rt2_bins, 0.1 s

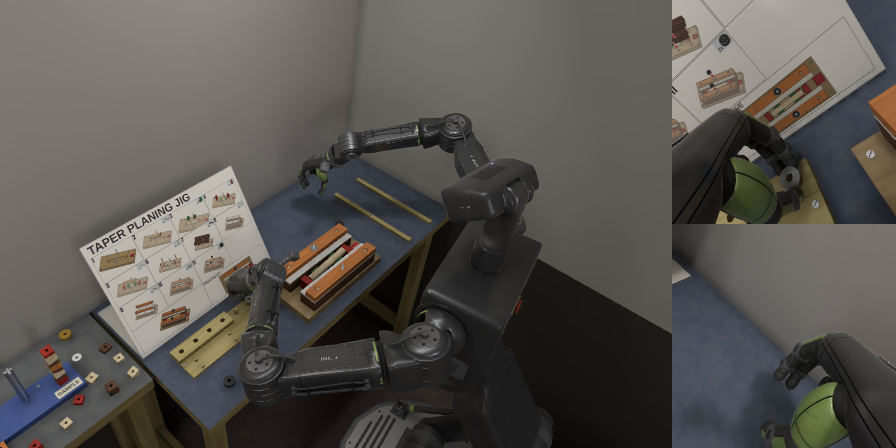R 619 -270 137, 0 0 -100, 100 -1 0, 41, tips 15 19 124, 24 75 125, 6 74 126, -10 40 66, -21 39 59. L 564 129 35, 0 -1 -100, -99 16 0, 17, tips 15 -29 124, 24 -61 126, 7 -60 126, -10 -40 61, -22 -40 55. Base. Camera -57 835 1204, 34 -64 -68, -85 -52 7

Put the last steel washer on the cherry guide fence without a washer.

0 128 128 128 128 128 128 146 128 128 128 128 128 128 128 128 128 128 128 128 128 128 128 121 120 138 128 128 128 249 129 127 128 128 128 128 128 128 128 128 128 128 128 128 128 128 128 128
